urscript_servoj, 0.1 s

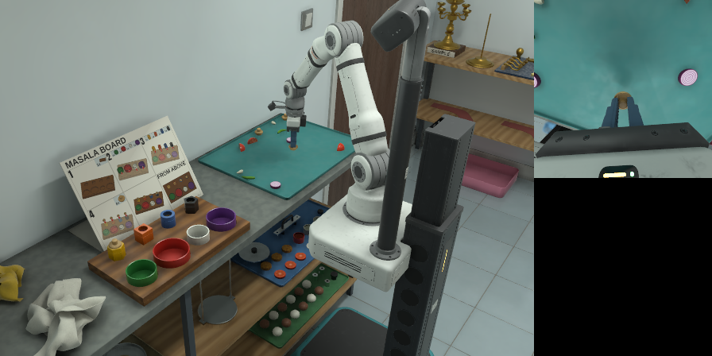R joints 24 26 113 -1 40 -55, 498 -197 77, 0 -1 -100, 52 -86 1, 15. Torso joints 494. Base. Camera -558 1335 1043, 52 -68 -52, -79 -61 1
servoj([0.4194, 0.4551, 1.9770, -0.0095, 0.7067, -0.9533])
rq_move(220)
set_torso([0.494])
set_base([0.000, 0.000, 0.0000])

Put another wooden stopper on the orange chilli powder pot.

servoj([0.2822, 0.4022, 2.0331, -0.0015, 0.7069, -0.8229])
rq_move(235)
set_base([0.000, 0.000, -0.0002])
